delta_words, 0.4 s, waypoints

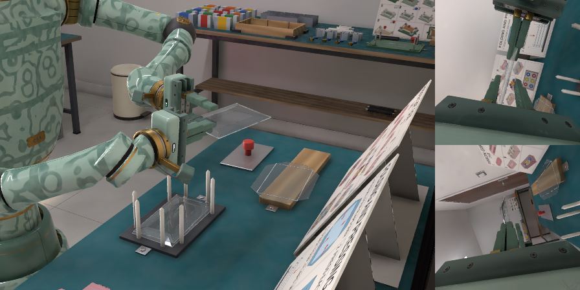R -17 369 912, 67 1 74, -7 100 4, 1. L -8 368 976, 73 7 -68, -6 100 3, 30. Base. Camera 583, 1 41 91, 100 -2 0

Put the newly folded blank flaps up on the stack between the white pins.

R left 45 down 11 near 43 tipnear 3 ccw 3 tipleft 1 close 1 L right 64 down 15 away 85 tipaway 1 tipleft 1 B500500500
